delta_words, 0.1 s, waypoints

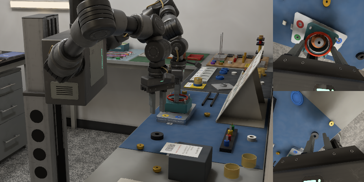R 72 431 1276, 0 100 0, -86 0 -52, 29. L 176 474 1593, 0 100 0, -18 0 -98, 90. Base. Camera 566, 0 28 96, 100 0 0

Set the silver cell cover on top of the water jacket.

R right 1 down 1 away 1 ccw 1 L right 2 down 4 tipaway 0 close 2
